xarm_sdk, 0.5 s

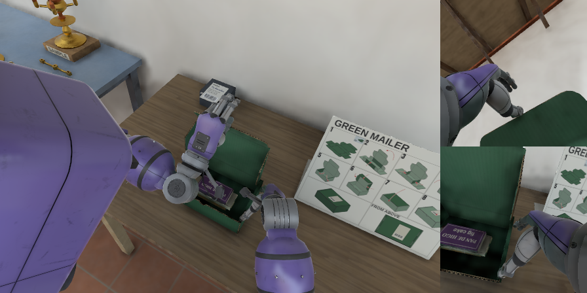R 588 -101 83, -10 35 -93, 100 3 -9, 96, tips 16 -14 122, 23 106 124, 6 106 125, -10 40 66. L 621 42 341, 98 17 -8, -7 -1 -100, 46, tips 15 -16 125, 23 -77 126, 7 -77 125, -10 -40 66. Base. Camera 210 -216 788, 53 36 -77, 62 -78 6
right.set_servo_cartesian([587.8, -100.7, 83.1, -174.3, -20.3, 89.5])
right.set_gripper_position(850)
right.move_thumb(16.4, -13.6, 121.8)
right.move_index(23.3, 105.7, 124.3)
right.move_middle(6.3, 106.3, 125.0)
right.move_ring(-9.7, 40.0, 66.3)
left.set_servo_cartesian([621.5, 42.0, 341.3, -94.3, 0.1, -80.3])
left.set_gripper_position(407)
left.move_thumb(15.0, -16.1, 124.8)
left.move_index(23.4, -77.0, 125.7)
left.move_middle(6.7, -77.0, 125.5)
left.move_ring(-9.9, -40.4, 66.2)
base.move(0.0, 0.0, 0.0)

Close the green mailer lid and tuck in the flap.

right.set_servo_cartesian([587.1, -100.4, 72.1, -175.9, -20.0, 90.0])
right.set_gripper_position(787)
right.move_thumb(10.6, -7.3, 122.6)
right.move_index(23.3, 105.8, 124.5)
right.move_middle(6.6, 106.8, 125.6)
right.move_ring(-10.0, 40.4, 66.7)
left.set_servo_cartesian([565.3, 32.2, 291.3, -81.3, -0.1, -79.9])
left.set_gripper_position(414)
left.move_thumb(15.0, -15.1, 124.5)
left.move_index(23.3, -76.3, 125.7)
left.move_middle(6.3, -77.2, 125.5)
left.move_ring(-9.9, -40.4, 66.3)
base.move(0.1, 0.1, 0.0)
